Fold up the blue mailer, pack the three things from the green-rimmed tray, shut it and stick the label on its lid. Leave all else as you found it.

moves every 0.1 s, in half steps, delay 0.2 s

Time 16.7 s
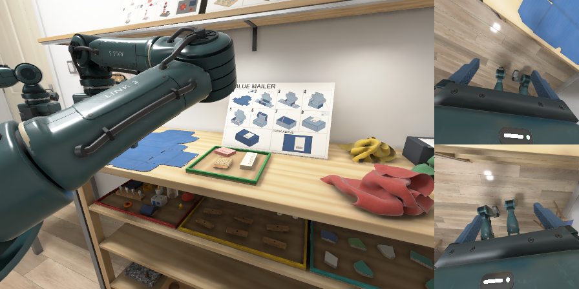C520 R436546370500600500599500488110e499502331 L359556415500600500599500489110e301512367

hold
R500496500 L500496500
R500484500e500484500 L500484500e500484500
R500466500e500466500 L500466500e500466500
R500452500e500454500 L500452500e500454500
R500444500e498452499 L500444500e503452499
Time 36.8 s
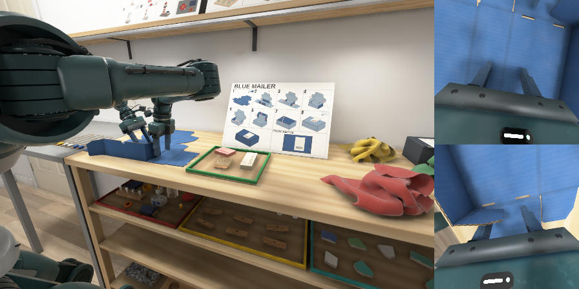C520 R444580445486599505537500593060e492510382 L418581472547586480461500408059e327524447

R438502481504502511500
R448502471e500496500
R469502476501500503500
hold
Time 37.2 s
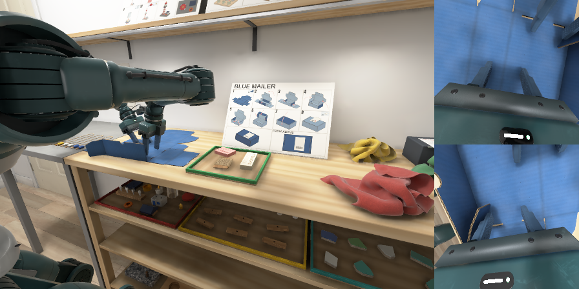C520 R430580446476597510538500593059e490513384 L418581472547586480461500408059e327524447

hold
hold
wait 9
R527500517496500498500
R555494533495500496500
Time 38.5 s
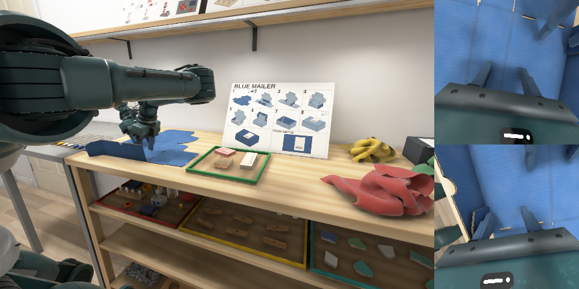C520 R428580444476597511538499593059e490512384 L418581472547586480461500408060e327524447

R580488523494500488500
R581484501493502483507
R575480509492516485500
R560480533492532489512e492478507 Le501510498
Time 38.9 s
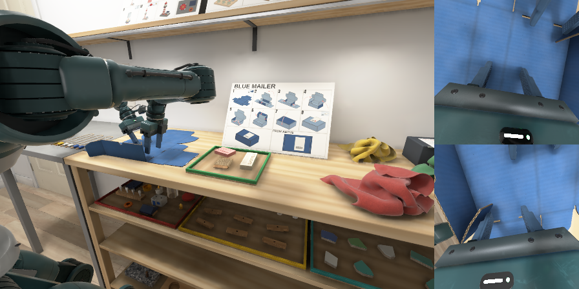C520 R437578448480598508537500593059e491511384 L418581472547586480461500408060e327524447

R547480560492548494500e474482523
R537486571492562498508e462488533
R526492557492576498500
R516500536492586498506
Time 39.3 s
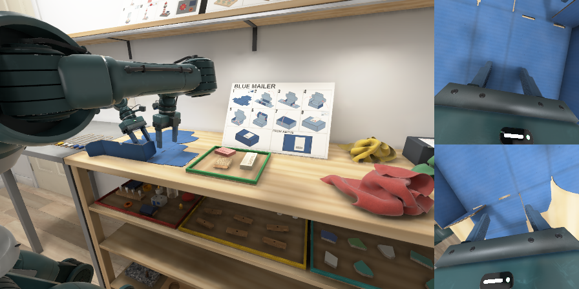C520 R450574453489599505556502583077e490507385 L418581472547586480461500408060e327524447

R508502526492590498500
R507504523491590500507
R505506522491592500500e476496517
R505510518492588498503
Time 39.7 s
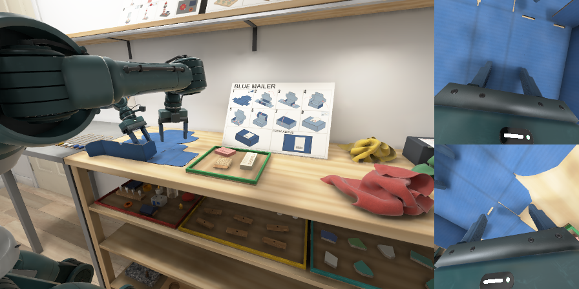C520 R455572462493600505596506528094e482507391 L418581472547586480461500408060e327524447

R505518518492574498500
R504530515494556499500
R501540512497530501500
R501544507500510500500
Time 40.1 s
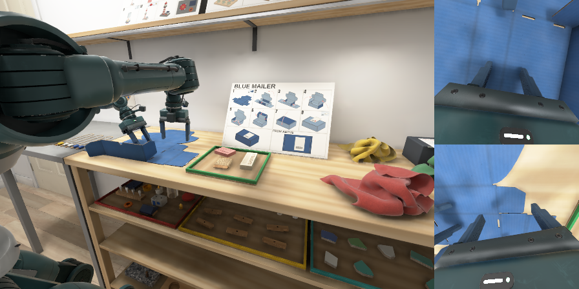C520 R456574466495600503597506475099e478507393 L418581472547586480461500408060e327524447

R499540502
R499530502
R501518503
R501512503
